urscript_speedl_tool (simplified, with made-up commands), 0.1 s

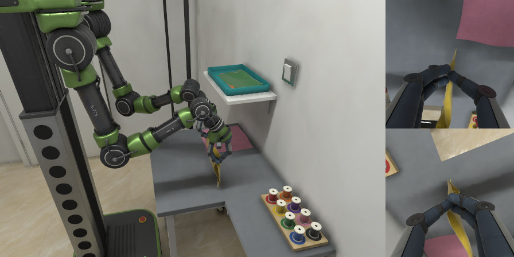R 87 624 835, 0 100 -1, -100 0 4, 0, tips 0 -4 144, 12 6 145, -12 8 147. L 47 623 1032, 0 100 0, 98 0 21, 0, tips 0 5 143, 12 -7 145, -12 -7 145. Base. Camera 777, -2 50 87, 100 3 0

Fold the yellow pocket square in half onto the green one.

right: speedl(in_tool([0.001, -0.001, -0.006, 0.00, 0.00, 0.00]), a=5)
right: rq_move(255)
right: set_thumb([0.000, 0.000, 0.000])
right: set_index([0.000, 0.000, 0.000])
right: set_middle([0.000, 0.000, 0.000])
left: speedl(in_tool([0.000, 0.000, 0.000, 0.00, 0.00, 0.00]), a=5)
left: rq_move(255)
left: set_thumb([0.000, 0.000, 0.000])
left: set_index([0.000, 0.000, 0.000])
left: set_middle([0.000, 0.000, 0.000])
set_base([0.000, 0.000, 0.00])
